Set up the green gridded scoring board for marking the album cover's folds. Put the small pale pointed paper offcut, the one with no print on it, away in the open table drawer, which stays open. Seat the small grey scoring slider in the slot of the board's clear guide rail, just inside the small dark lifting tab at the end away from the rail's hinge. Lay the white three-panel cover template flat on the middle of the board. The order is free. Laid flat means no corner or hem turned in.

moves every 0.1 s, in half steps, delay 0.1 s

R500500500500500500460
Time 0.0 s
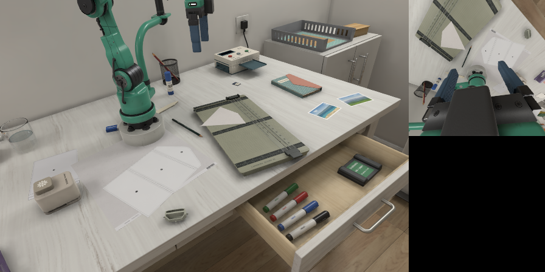C535 R492546407500600500479500402076

R495510486500498500460
R488526463500496500460
R481542441500492500460
R476554425500490500466
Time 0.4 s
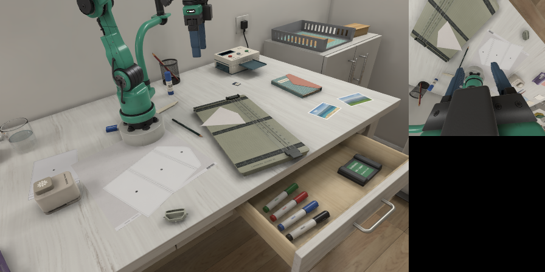C535 R491550402500600500481500402040

R473560418500490500500
R471562414500488500500
R473562414498488500500
R473564412498488500500
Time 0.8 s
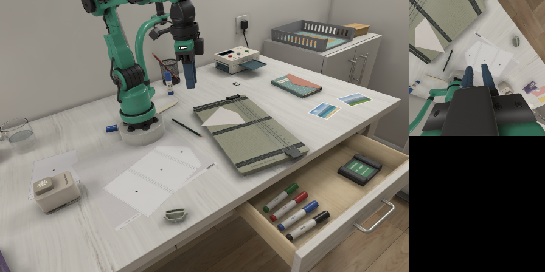C535 R484565381501600500491500400016

R471562412500488502500
R471562412500488502500
R473564412498488500500
R473564410498490500500
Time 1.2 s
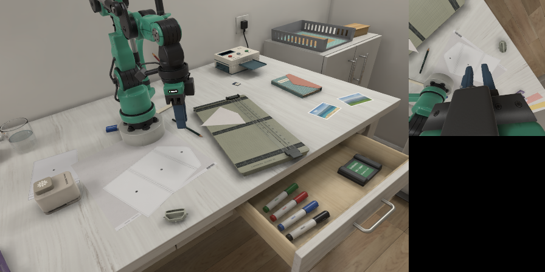C535 R479577365500600501498501400016

R473562412500490500500
R473564416500488500500
R476574429498490500500
R485584451498494500500
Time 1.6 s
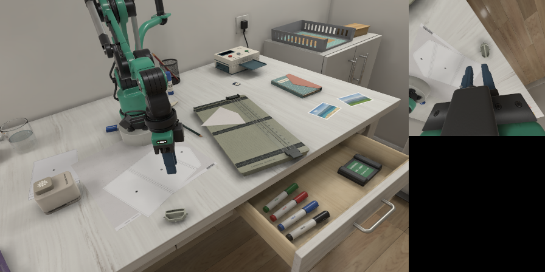C535 R473591346500600501507501400016

R493580474
R498566492
R500548498
R500528500
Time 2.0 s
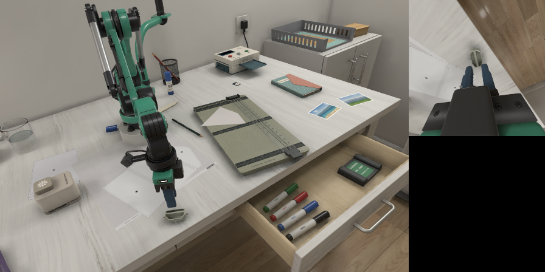C535 R471607342500600500508500400016

R500514500
hold
hold
R500500500
R498508502500498500500
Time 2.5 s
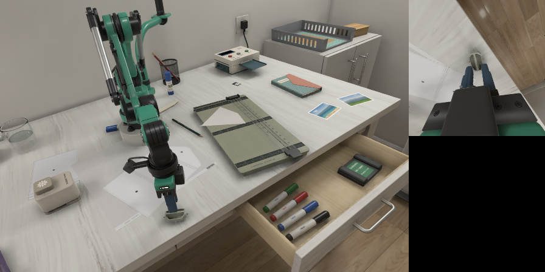C535 R471610341500600500508500400016

R498518504500496500500
R498522502
R500524500
R500522500
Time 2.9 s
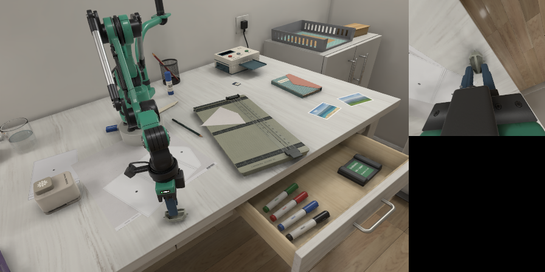C535 R471614342500600500510500401016

R500516500
R500512500
R500508500
hold
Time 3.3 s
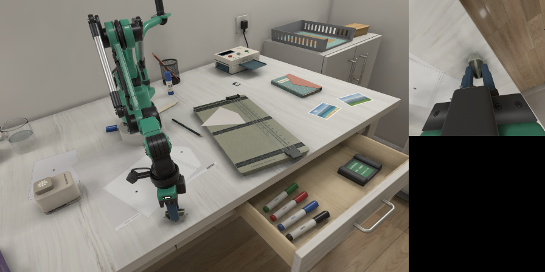C535 R471617342500600500510500400016

hold
R500502500500500500495
hold
hold
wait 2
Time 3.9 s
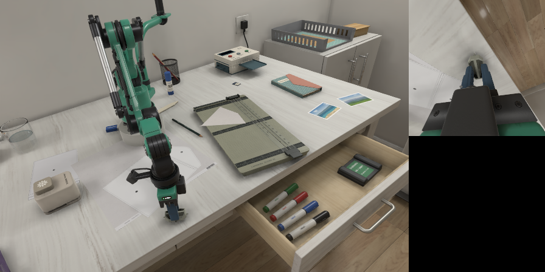C535 R471617342500600500510500400012

R500502500500500500497
hold
R500502500500500500497
hold
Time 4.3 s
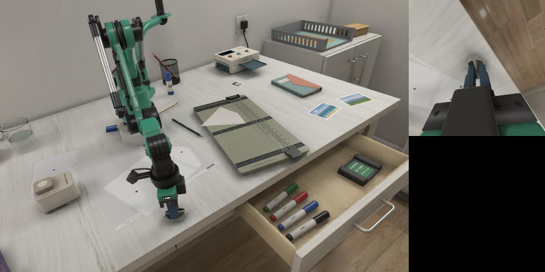C535 R471617342500600500510500400006

hold
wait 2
R500474500
R506450504500502500500
R525452519500512500500
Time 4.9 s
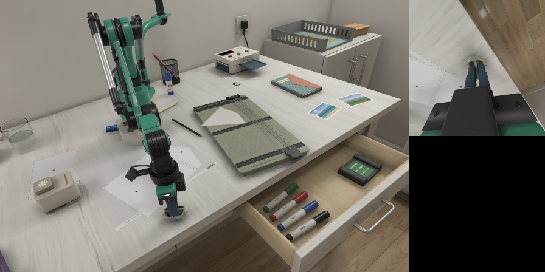C535 R471613342500600500510500400005

R544466535500524500500
R558480545500530500500
R565492550500534500500
R567496552500536500500
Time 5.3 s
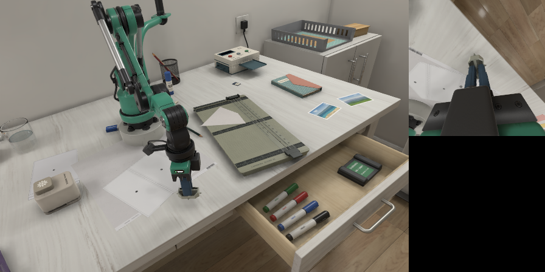C535 R481607350500600500492500400005

R567496552502536500500
R567496552502536500500
R567496552500536500500
R567494552500536498500
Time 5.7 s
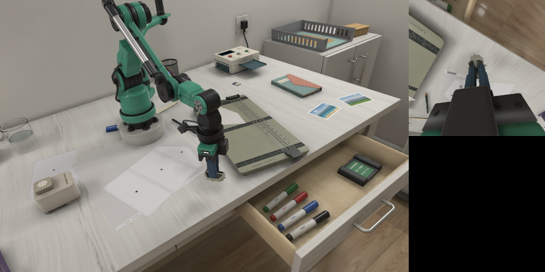C535 R496606361499600500465500406005

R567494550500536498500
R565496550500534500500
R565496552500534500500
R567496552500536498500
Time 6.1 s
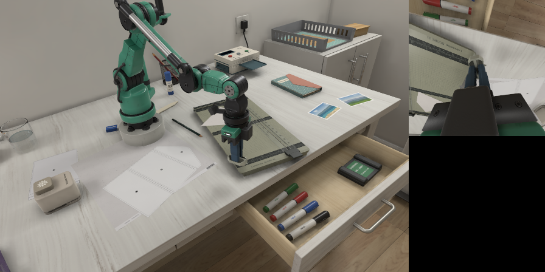C535 R510605373499600500442499419005

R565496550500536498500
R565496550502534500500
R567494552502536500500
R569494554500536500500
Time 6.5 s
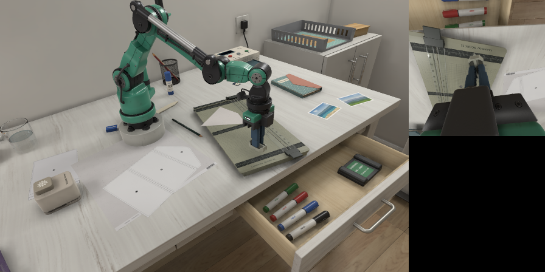C535 R525604384500600500422500437000

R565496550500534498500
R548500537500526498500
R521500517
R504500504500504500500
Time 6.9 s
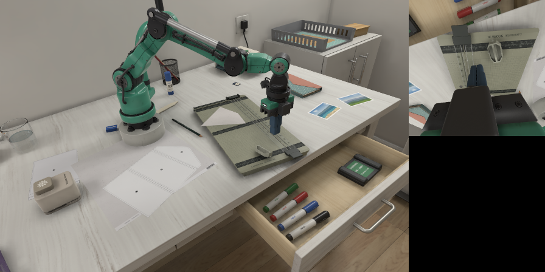C535 R537603393500600500411500455000

R500500500
hold
R498500500500500500516
R483500487500490500500
R464502470500478500500
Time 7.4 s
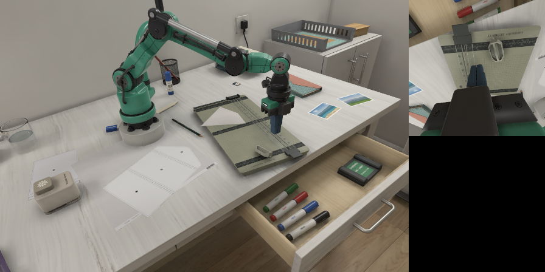C535 R536603393500600500411500455000

R458504466500474500500
R462502470500476500500
R475504481500486500500
R490506491
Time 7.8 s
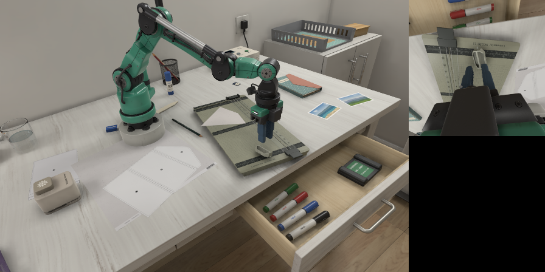C535 R528604386500600500420500440016

R498506498
hold
hold
R500508502500498500500
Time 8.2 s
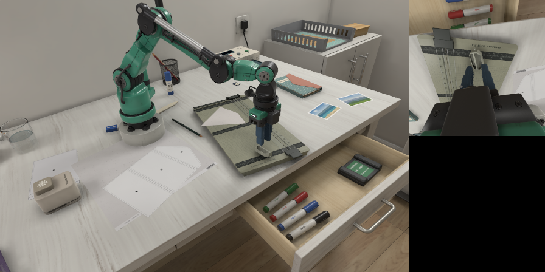C535 R527605386500600500420500440016

R500518502500496500500
R502524500
R502524500
R500522500
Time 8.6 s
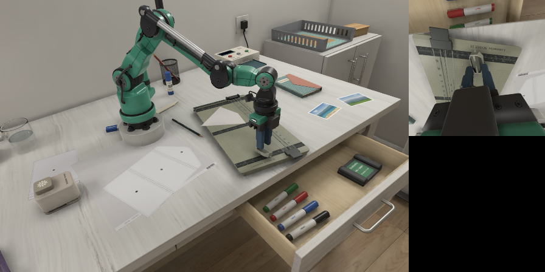C535 R528609386500600500421500438016

R500518500
R500512500
R500508500
hold
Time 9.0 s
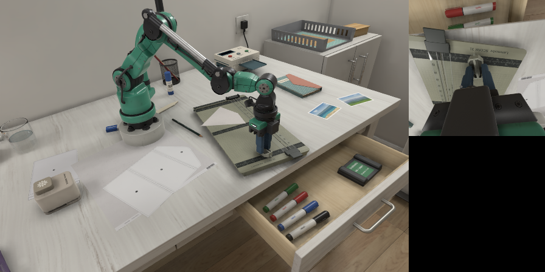C535 R528612386500600500421500438016

hold
R500502500500500500495
hold
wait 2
R500502500500500500497
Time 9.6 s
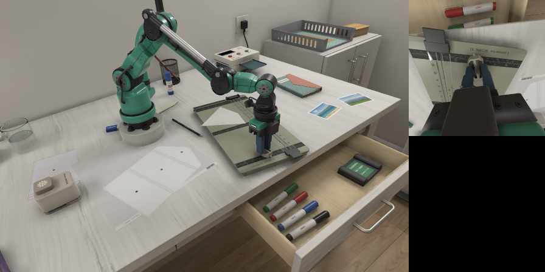C535 R528612386500600500421500438012

hold
R500502500500500500497
hold
hold
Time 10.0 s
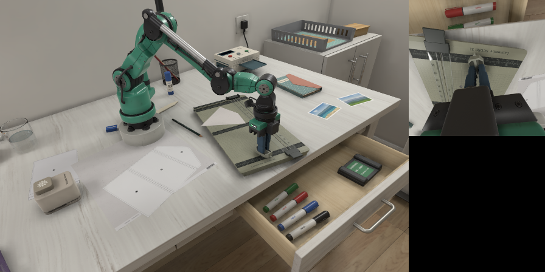C535 R528612386500600500421500438006

hold
hold
R500502500500500500505
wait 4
R504478502
R510460509500504500500
R527468524500516500500
R546486535500528500500
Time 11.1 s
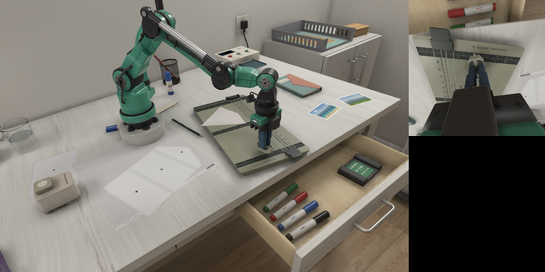C535 R529608387500600500420500439005

R554496541500534500500
R552500541500532500500
R538508530500522500500
R523518517500514498500
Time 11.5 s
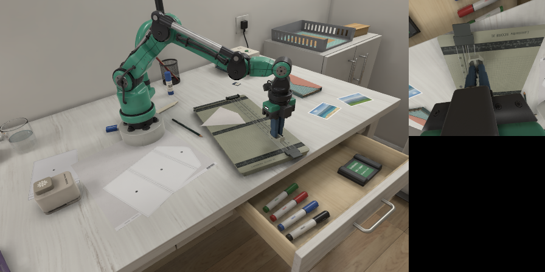C535 R539606395499600500409499459005

R510518507
R502514502
R500510500
R500506500
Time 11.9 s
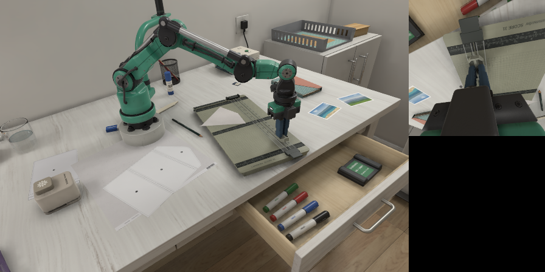C535 R542610398500600500406500465005

R500504498
R500504500
hold
R500502500
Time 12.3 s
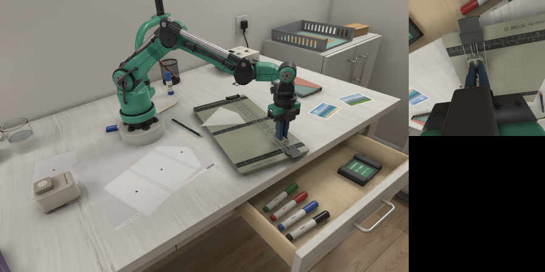C535 R542611398500600500407500464005

hold
hold
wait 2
R498502498
R498504498
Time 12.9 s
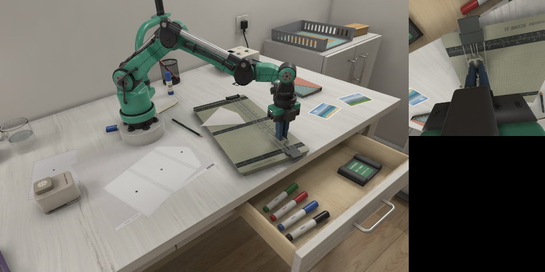C535 R542611397500600500407500464005

R500504498
R500504500
R500504500
R500504500
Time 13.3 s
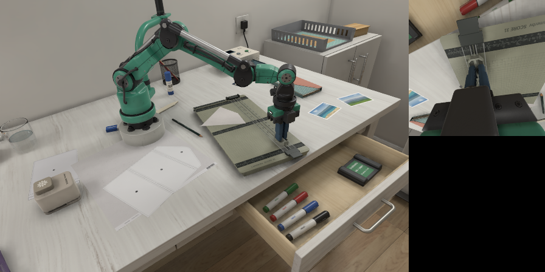C535 R542612397500600500407500464005

R500504500
R500504500
R500500500
hold
hold
hold
hold
hold
R500500500500500500511
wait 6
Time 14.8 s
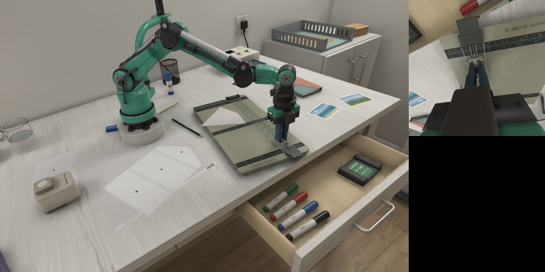C535 R542612397500600500407500464012

hold
hold
hold
R500470500
R498442502500500502503
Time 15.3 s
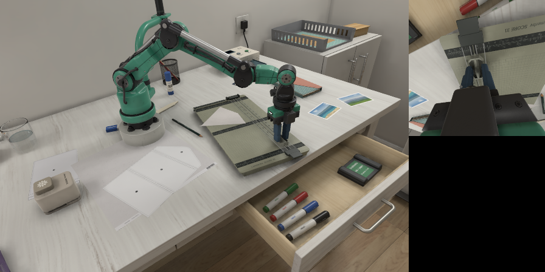C535 R542610397500600500407500464016

R487446511502490504500
R479466523504478504508
R472484532504468506500
R468496536504464508509
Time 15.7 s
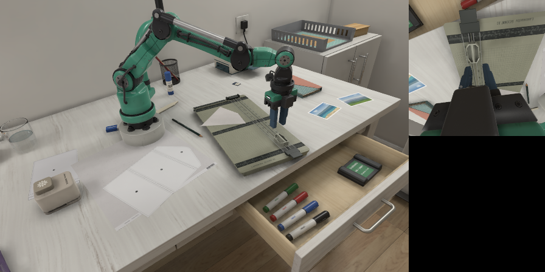C535 R539602400498600501411498454024

R464502536504464508500
R464504536506464508504
R466504536505462510500
R466502536503464510505
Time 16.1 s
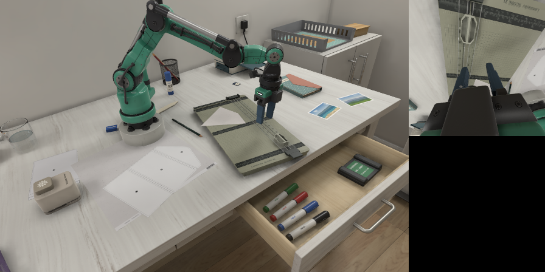C535 R531602409491600503427495431033

R466502536504464508500
R464502536506464508505
R464502536506464508500
R466502536503464510505
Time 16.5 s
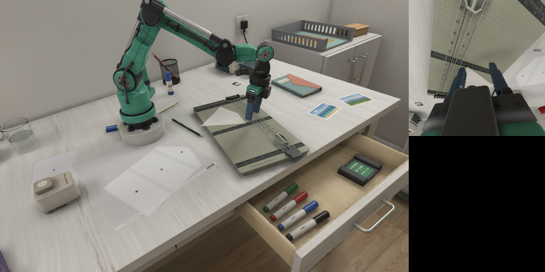C535 R523602416483599502449493414043

R466502534503464510500
R464502534506462508504
R466504534506462508500
R466504534504464508505
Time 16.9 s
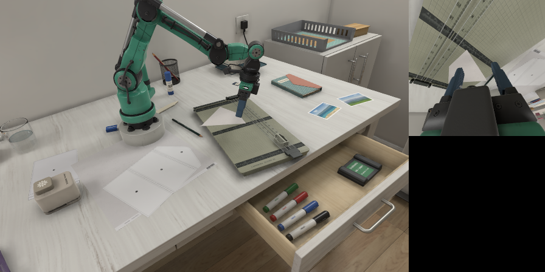C535 R516603424477597500476494403052

R466502536503464510500
R466502534505464510505
R466502534506464508500
R466502534506464508504
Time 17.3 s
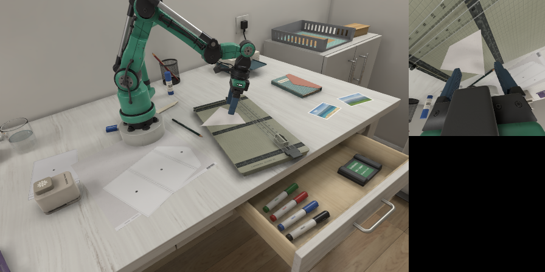C535 R508604431471596495504496400062

R468510532504466508500
R472520526504470508500
R483534517502482504500
R494544506
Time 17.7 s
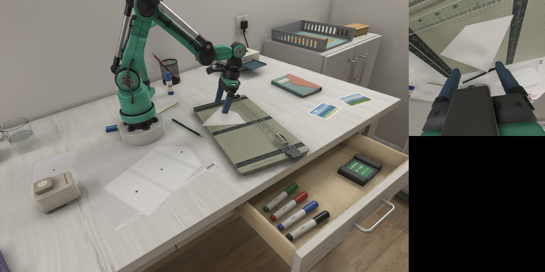C535 R502607438467594490528500404066

R500536502
R502520500
R500508500
hold
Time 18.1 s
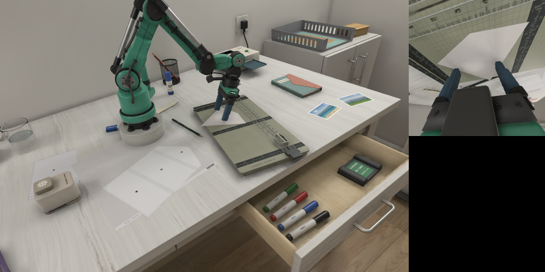C535 R501614438467594490528500404066

R500500500
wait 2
R502504500500496500500
R504508498500494500500
R502508498500496500500
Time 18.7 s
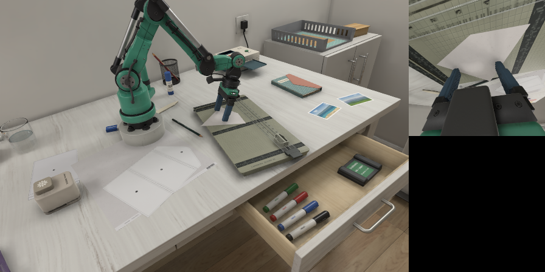C535 R502614438468594489530500405066

R502506500
R500508500
R500506500500500500490
R500506500500500500490
R500506500500500500490
hold
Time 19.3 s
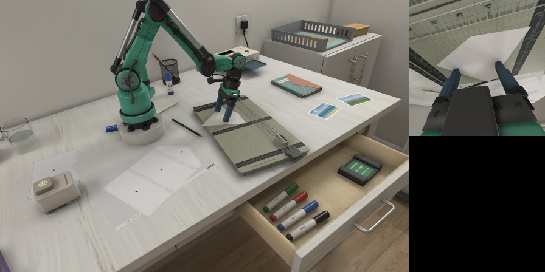C535 R502614438467594489531500405066

hold
R500506500500500500490
R500504500500500500490
R500506500500500498490
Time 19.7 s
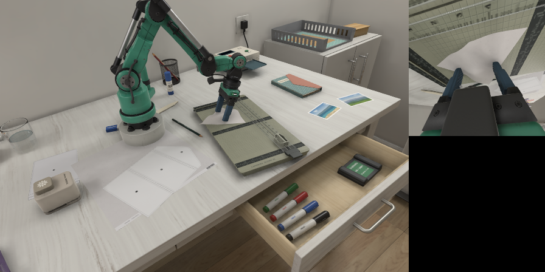C535 R502614438467594489531500405057

hold
R498506500500500500490
R498506500500500500490
R500506500500500500490
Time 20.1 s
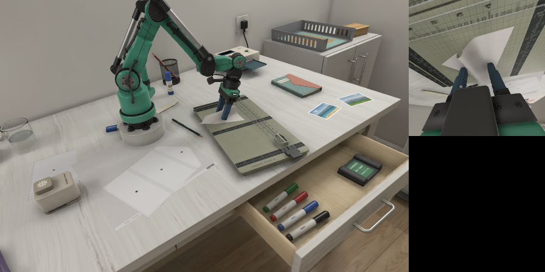C535 R502614438467594489531500405038

R500504500500500500490
R500506500500500500490
R500506500500500500490
R500506500500500500490
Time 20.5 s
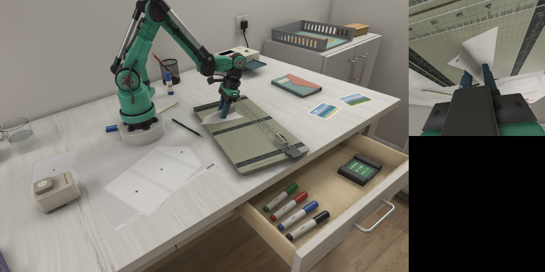C535 R502614438467594489531500405019

R500506500500500500491
R498506500500500500495
R498504500500500498495
R500506500500500498495
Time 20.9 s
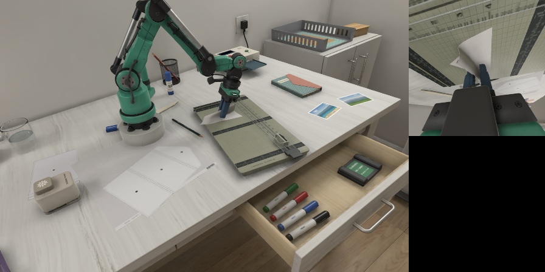C535 R502614438467594489531500405010

hold
hold
hold
hold
hold
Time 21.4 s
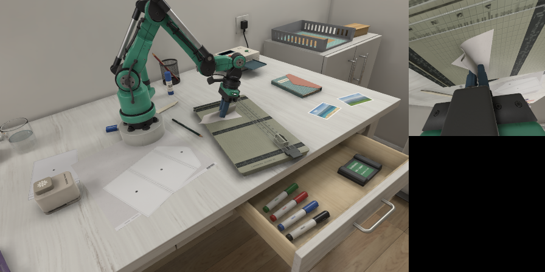C535 R502614438468594489531500405003

hold
hold
R498504500
hold
R500506500
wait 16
R500504500
hold
R500506500
hold
hold
hold
hold
hold
R498476500
R500446498
R505420490
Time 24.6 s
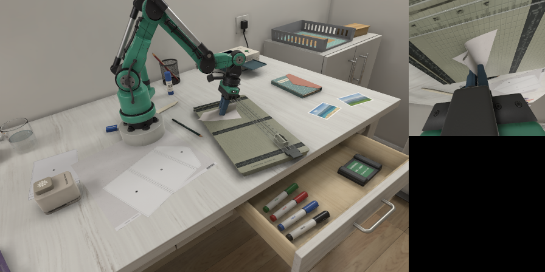C535 R502611438468594489531500405003

R511410477
R527434449499494490500
R545466420497490482500
R553486405497488480500
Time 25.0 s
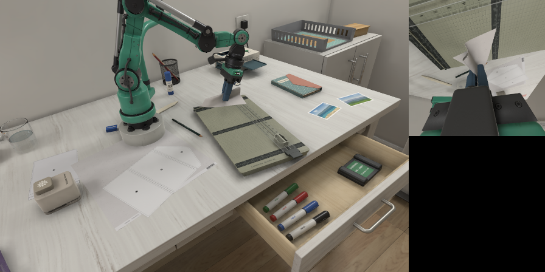C535 R506595430473595488534498406003

R556498401497488478500
R556502401497488478500
R556502401495490480500
R558502399495490480500
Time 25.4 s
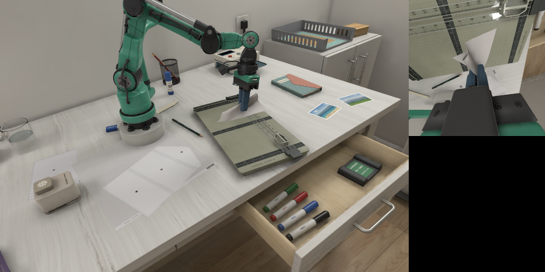C535 R518595409489598485541491409003

R558504399497488478500
R558504397497488478500
R556502399495488478500
R556502401495490478500
